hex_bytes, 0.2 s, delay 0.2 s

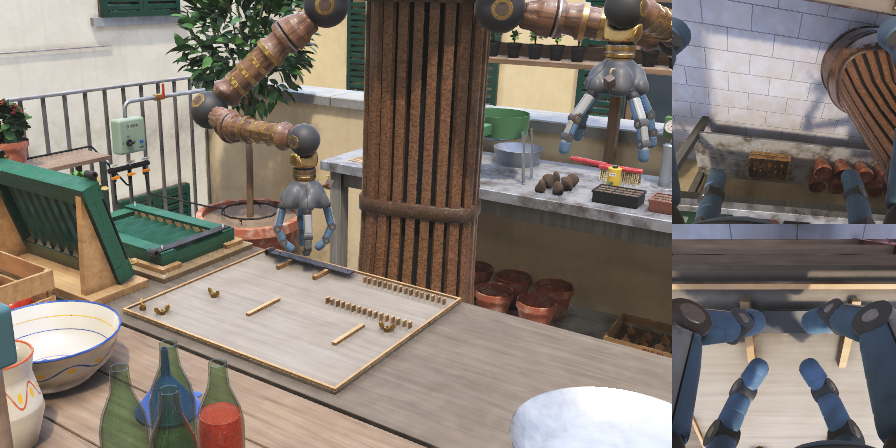R -77 659 1854, 0 100 0, 16 0 -99, 53, tips 0 -37 179, 36 -1 178, 0 36 178, -36 0 179. L 593 325 1583, 0 100 0, -95 0 -31, 195, tips 0 110 179, 110 0 179, 0 -110 179, -110 0 179. Base. Camera 728, 0 31 95, 100 -1 0

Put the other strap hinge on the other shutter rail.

8038028B4800800800B9A800800800800800800800800800800800800800800800800800800000800800800800800800800800800800800800800800800
